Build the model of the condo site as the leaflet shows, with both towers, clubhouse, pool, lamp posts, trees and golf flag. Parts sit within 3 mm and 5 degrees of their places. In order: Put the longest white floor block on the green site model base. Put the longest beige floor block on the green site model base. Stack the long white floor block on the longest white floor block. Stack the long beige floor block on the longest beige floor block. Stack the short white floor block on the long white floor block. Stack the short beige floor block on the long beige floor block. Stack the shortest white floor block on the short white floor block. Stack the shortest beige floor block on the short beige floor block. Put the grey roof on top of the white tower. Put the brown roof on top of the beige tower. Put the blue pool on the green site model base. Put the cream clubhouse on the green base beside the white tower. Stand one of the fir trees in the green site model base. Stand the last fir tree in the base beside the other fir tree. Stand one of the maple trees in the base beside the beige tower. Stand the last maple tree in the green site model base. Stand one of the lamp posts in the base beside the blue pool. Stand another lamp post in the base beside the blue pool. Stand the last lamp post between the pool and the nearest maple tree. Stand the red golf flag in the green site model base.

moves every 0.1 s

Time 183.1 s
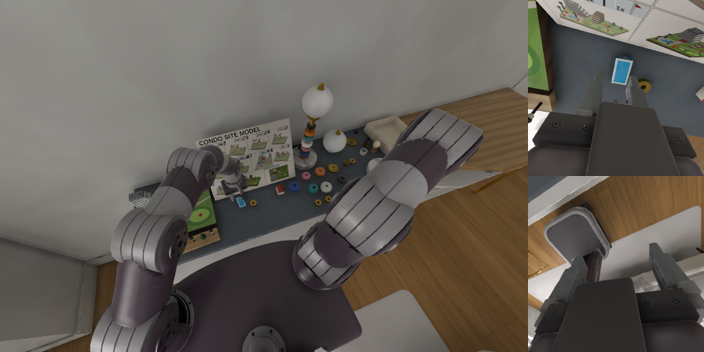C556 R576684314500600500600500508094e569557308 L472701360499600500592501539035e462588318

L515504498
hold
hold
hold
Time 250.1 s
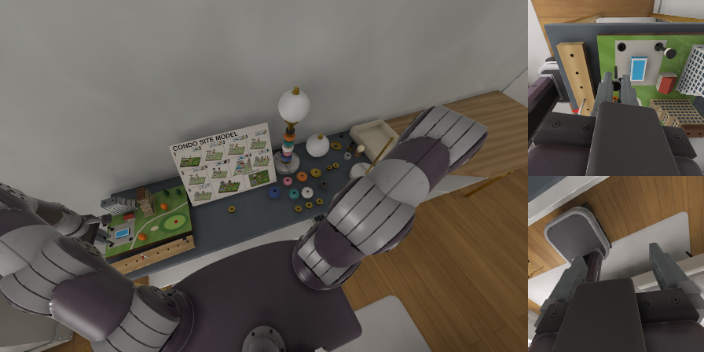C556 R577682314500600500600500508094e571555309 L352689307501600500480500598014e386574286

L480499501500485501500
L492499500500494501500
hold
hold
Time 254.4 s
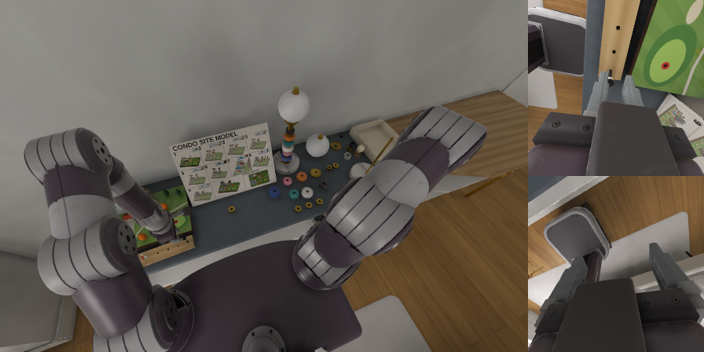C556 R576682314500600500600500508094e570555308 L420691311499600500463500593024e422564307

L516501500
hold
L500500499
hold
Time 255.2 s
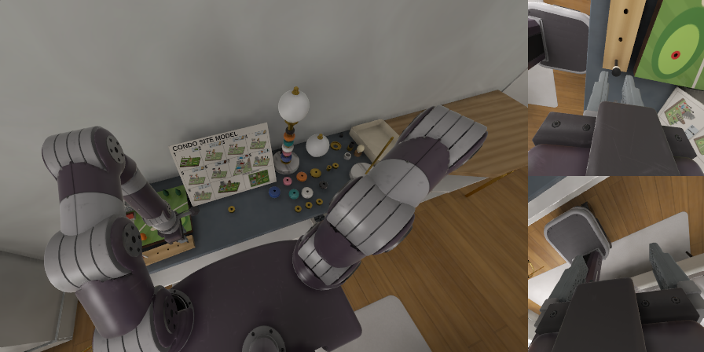C556 R576682314500600500600500508094e570555309 L424692312500600500463500593024e425565309

L497512498
L499515499
L500513500
L500510499
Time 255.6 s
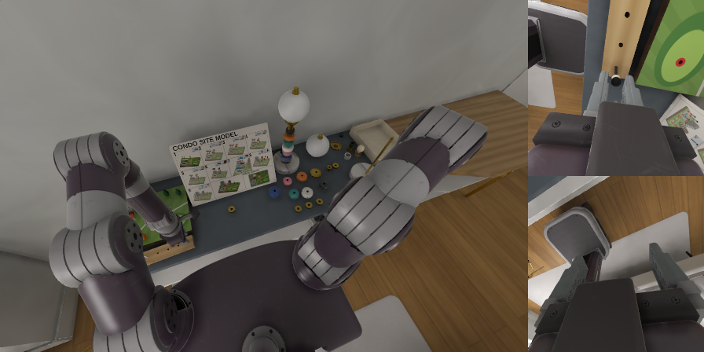C556 R576682314500600500600500508094e570555309 L424698311500600500462500593024e424571311

L500507499
L500504499
hold
hold
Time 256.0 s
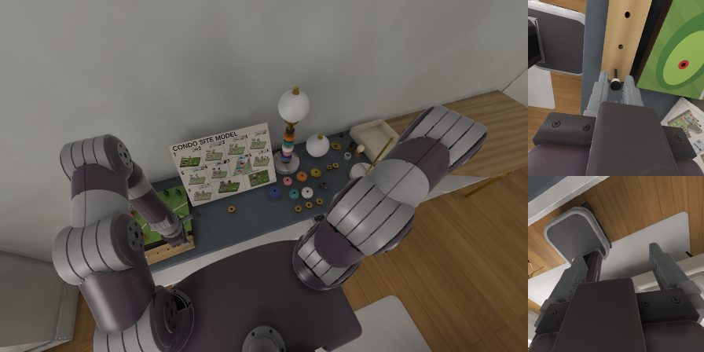C556 R576682314500600500600500508094e570555309 L424700311500600500462499593024e424573312

hold
L500500499500500500477
hold
hold
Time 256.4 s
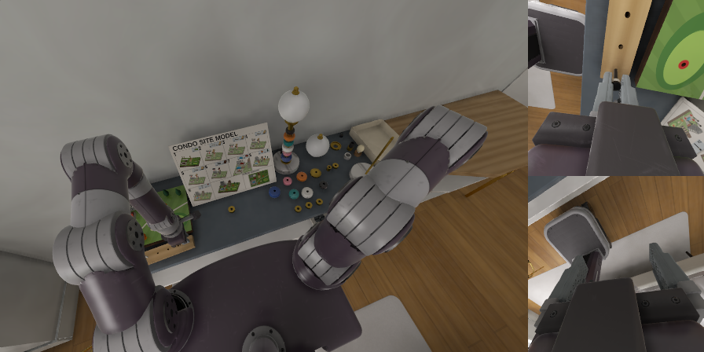C556 R576682314500600500600500508094e570555309 L424700311500600500462500593014e424573312

hold
L499498499
L499495499
L500490499
L500485499
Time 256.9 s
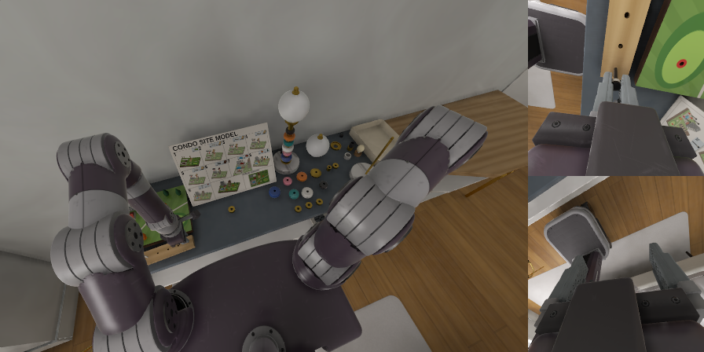C556 R576682314500600500600500508094e570555309 L424698311500600501462499593014e424571311

L494480499500496500500
L483475500500488500500
L469476501500478500500
L454483502500467499500e473488477
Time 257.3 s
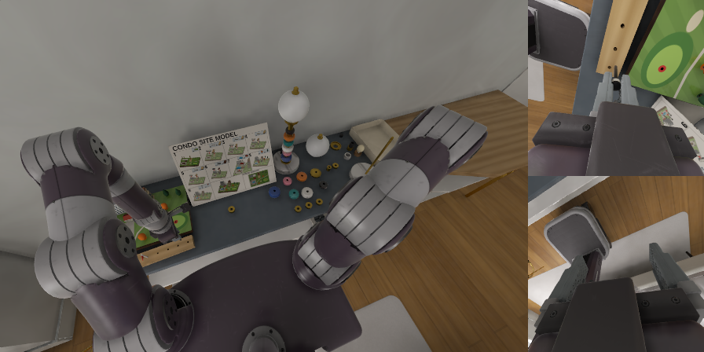C556 R576682314500600500600500508094e570555309 L417689312500600501446499584014e420562305

L445489502500460499500e468496479
L442492500500458500500e468500482
L442492500500458501500e471502484
L442492502500458501500e473505486
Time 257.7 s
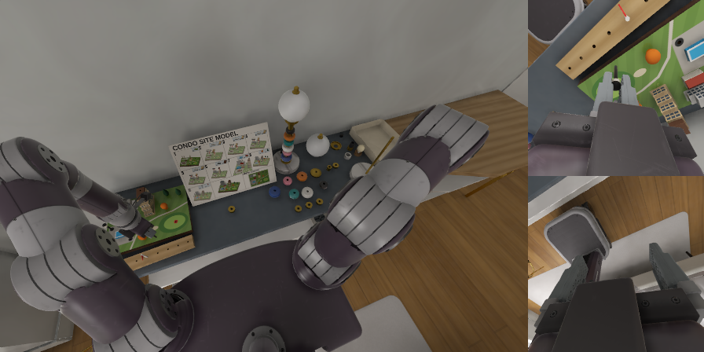C556 R576682314500600500600500508094e571555309 L393684313501600501408500538014e407560296

L442497502500458500500e473511489
L443505502500458500500e472519492
L451511501500464501500e475523496
L464513501500474501500e481521499
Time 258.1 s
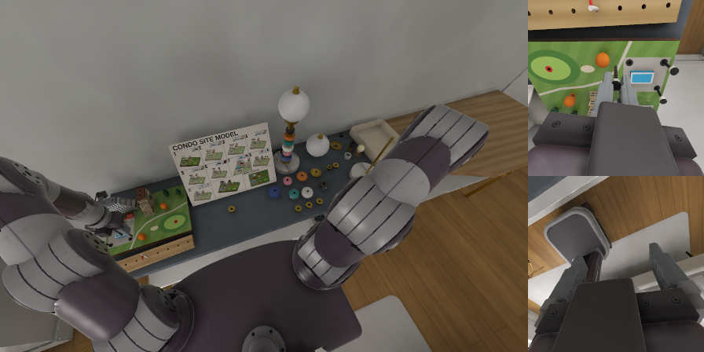C556 R576682314500600500600500508094e571555309 L370685314501600500402501480014e396567292

L479510500500484501500e488516500
L492505500e495508501
Le499502501
hold
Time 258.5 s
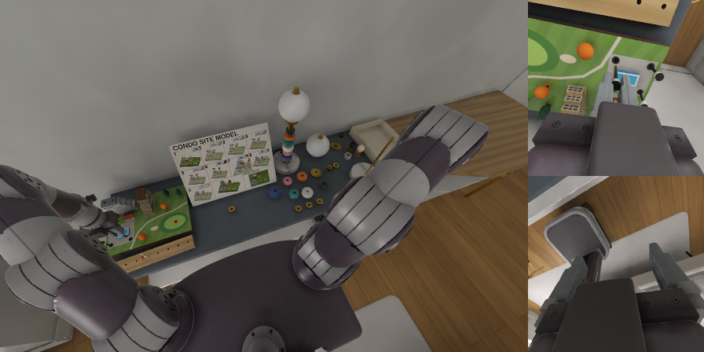C556 R577682314500600500600500508094e571555309 L364688314500600500406500466014e393571292

hold
hold
L500507499
L500514500499500501500
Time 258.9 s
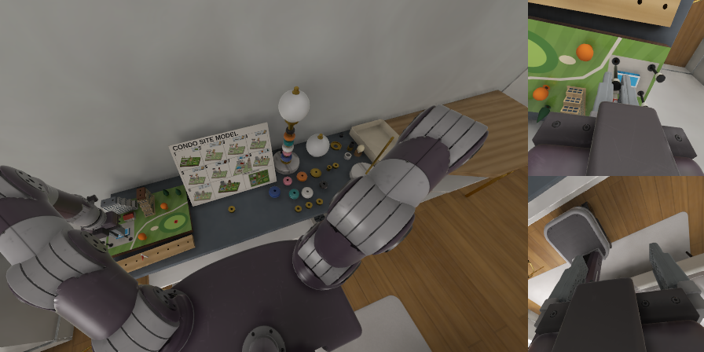C556 R576682314500600500600500508094e570555309 L364691314500600500406500466014e392572292

L500514500
L500509500
L501506499
L501504499
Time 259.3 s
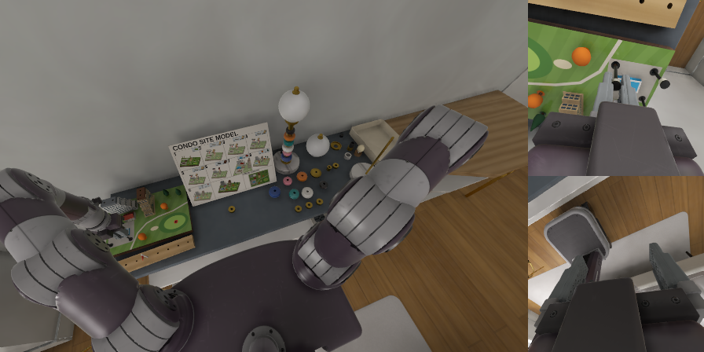C556 R576682314500600500600500508094e571555309 L364695314499600499406499466014e391576294

L500504499
L500504499
hold
hold
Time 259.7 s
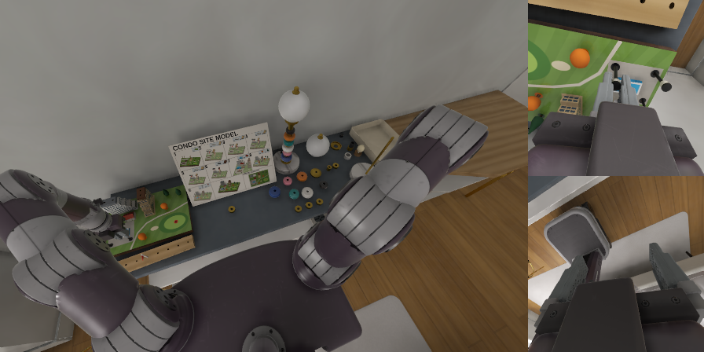C556 R577682314500600500600500508094e571555309 L364696314499600499406499466014e391578294

hold
L503505499501500502500
L504510498502500504500
L503508498
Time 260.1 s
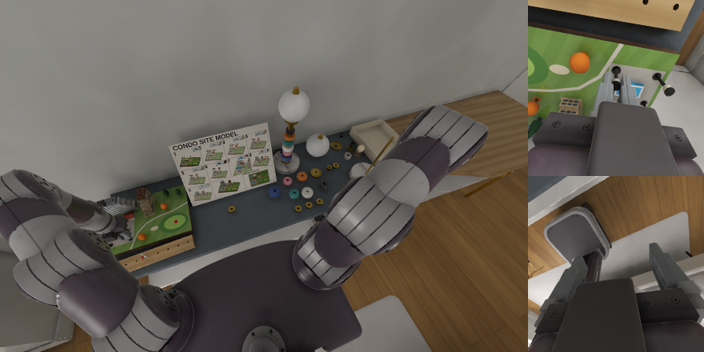C556 R577682314500600500600500508094e570555309 L365699314496600501406496466014e391579295

L501502499500500500510
hold
hold
hold
hold
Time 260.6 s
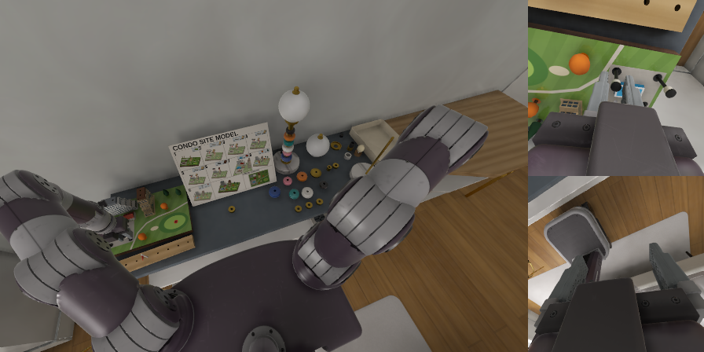C556 R577682314500600500600500508094e571555309 L365700314496600500406496466024e391579295

hold
L500489499
L501478499
L505471496
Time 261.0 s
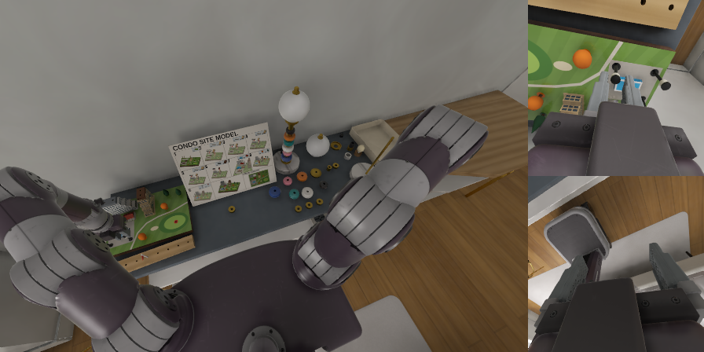C556 R577682314500600500600500508094e571555309 L366694314496600500406496466024e392575294

L511470491500499500500
L523483481500498498500
L535499472500498497491
L538508469500498497500
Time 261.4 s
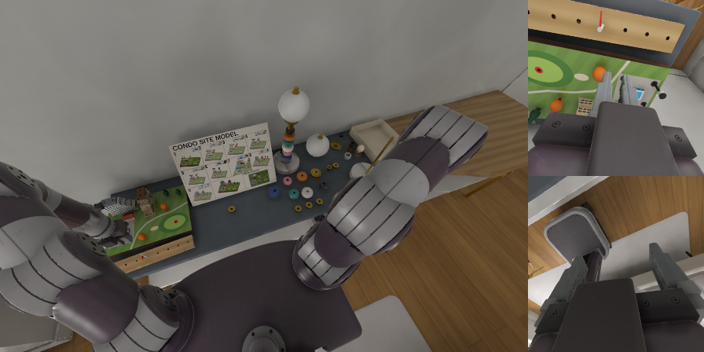C556 R576682314500600500600500508094e570555309 L377689305498600501407499464015e396566290

L536511470
L527510478499499499500
L518506486
L509503493500499499500
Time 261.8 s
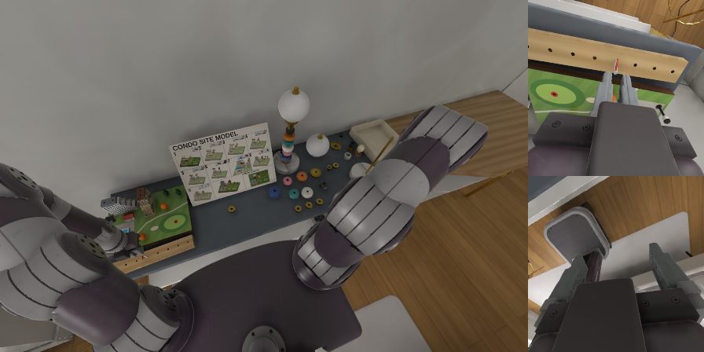C556 R576682314500600500600500508094e570555309 L387692297499600500407500463015e397566290

hold
hold
hold
hold
L500502499
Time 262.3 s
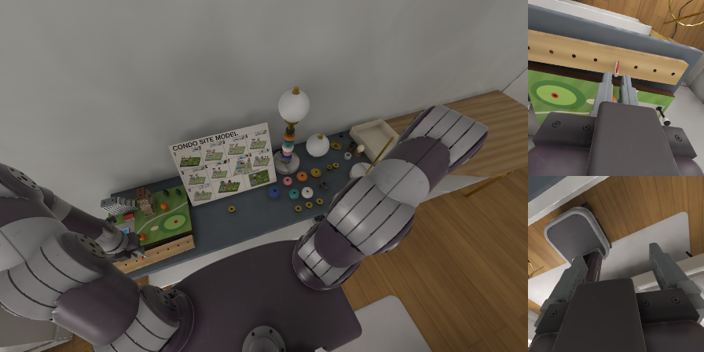C556 R576682314500600500600500508094e570555309 L387692297500600500407500462015e397566290

L501506498500501500500
L501512498
L500516499
L500514499
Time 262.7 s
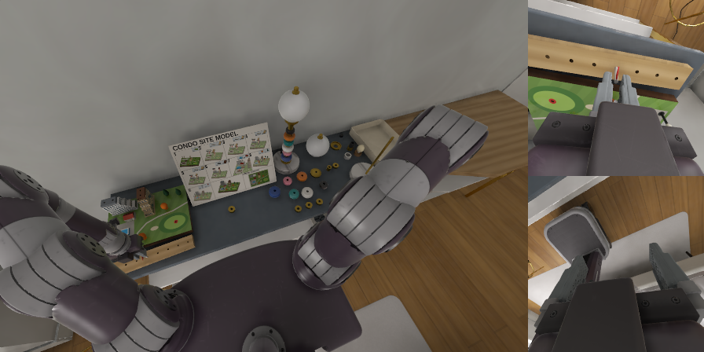C556 R576682314500600500600500508094e570555309 L387697296500600500407500463015e395571291

L500510499
L500506499
L500503500
L500501500
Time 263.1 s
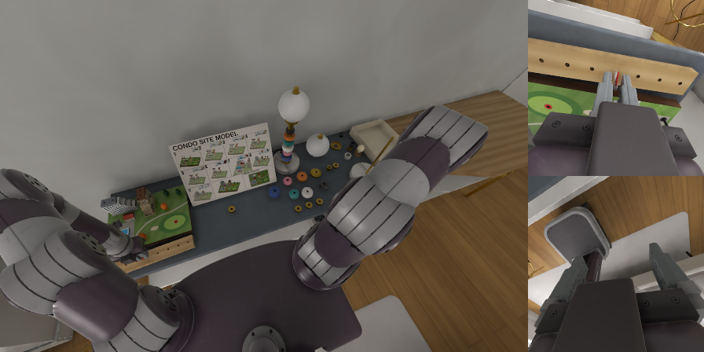C556 R576682314500600500600500508094e570555309 L387701296500600500407500463015e393574292

hold
L500500499
hold
L500498499
L500489499
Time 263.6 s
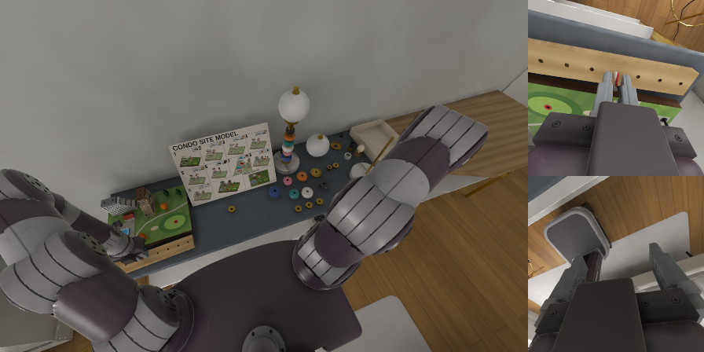C556 R576682314500600500600500508094e570555309 L387701296500600500407500463015e393574292

L501481499
L501479500
L500481500
L500489499
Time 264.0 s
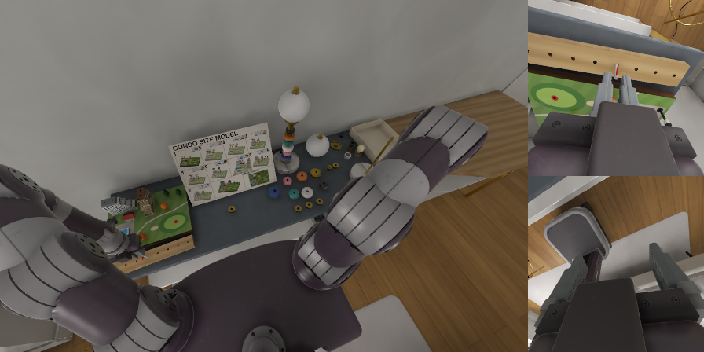C556 R576682314500600500600500508094e570555309 L387693296500600500407500463015e396566289

L500496499
hold
hold
L500504500
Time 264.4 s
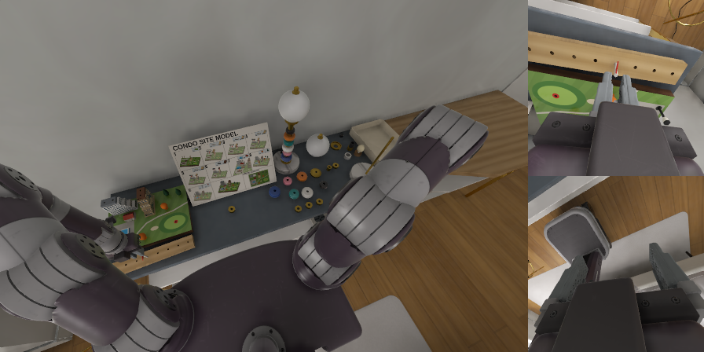C556 R576682314500600500600500508094e570555309 L387692296500600500407500463015e397566289

L500508500
L500512499
L500515499
L500514499
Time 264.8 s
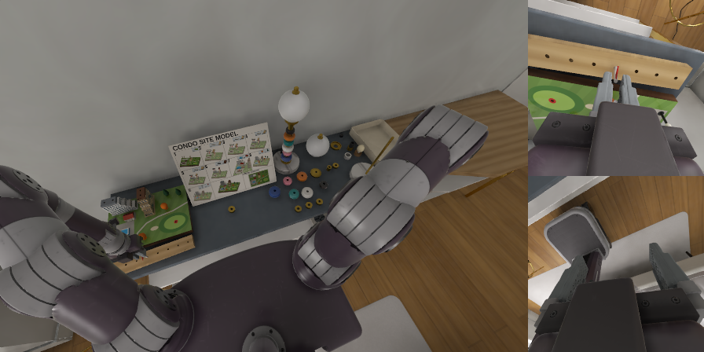C556 R576682314500600500600500508094e570555309 L387697296500600500407500463015e395570291

L500511500
L501507499
L500504499
Le506502495
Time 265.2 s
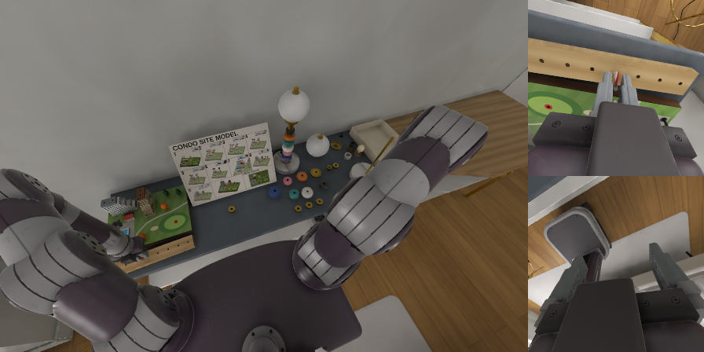C556 R576682314500600500600500508094e570555309 L387701296500600500407500463015e393574292

hold
Le507500495
Le507500495
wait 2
L500490500
L501480500
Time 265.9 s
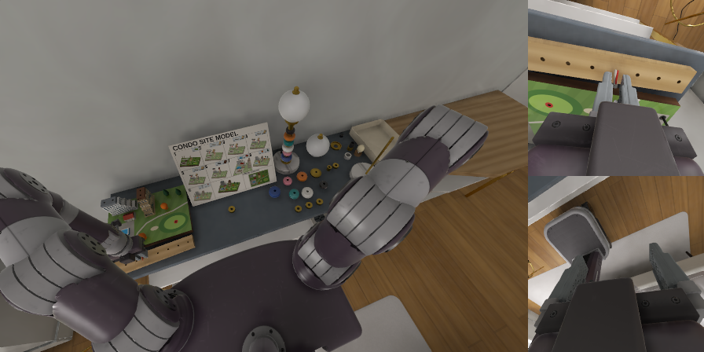C556 R577682314500600500600500508094e571555309 L387699296500600500407500463015e394573291

L501478499
L500481499
L500489499
hold
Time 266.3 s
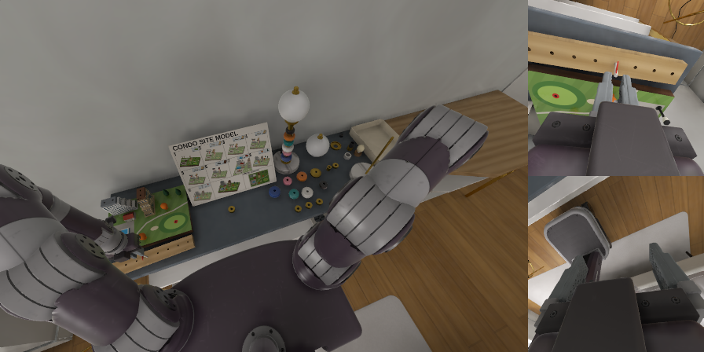C556 R576682314500600500600500508094e570555309 L387692296500600500407500463015e396566289

hold
L500499500
hold
L500501499500499500500
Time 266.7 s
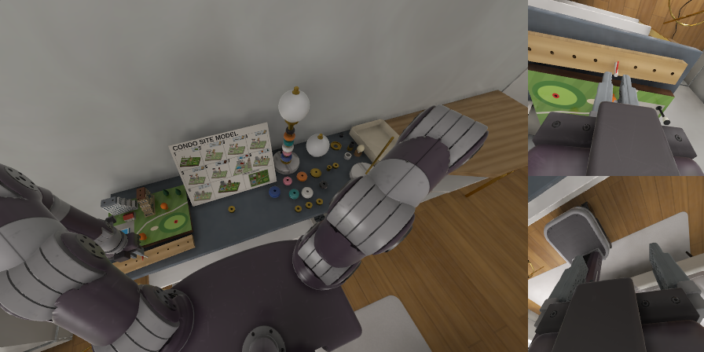C556 R576682314500600500600500508094e570555309 L387692296500600500407500463015e397566289

L500506499
L500510500
L500515500
L500515499
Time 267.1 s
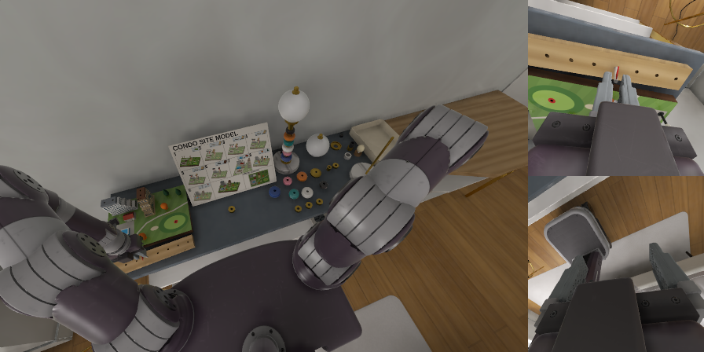C556 R576682314500600500600500508094e570555309 L387697296500600500407500462015e395570291

L500512499
L500508499
L501505499
L500503500
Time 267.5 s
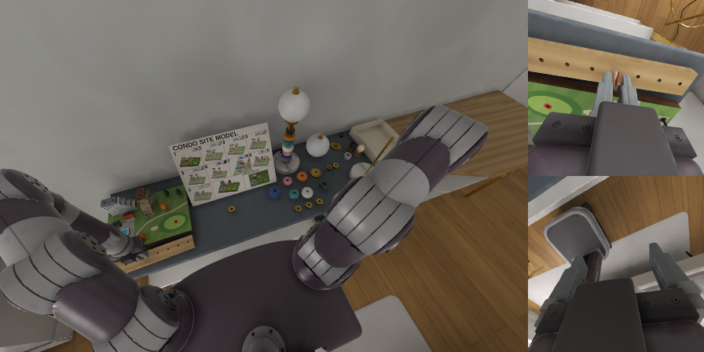C556 R576682314500600500600500508094e570555309 L387701296500600500407500462015e394574292

L500501500
hold
hold
L500489499
Re501500500 L500480499e510482492
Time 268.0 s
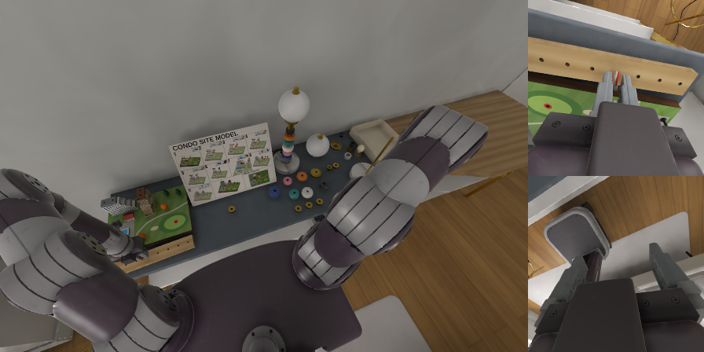C556 R577682314500600500600500508094e571555309 L387699296500600500407500462015e394573291

L500478499
L501481499
L500489499
L500497500
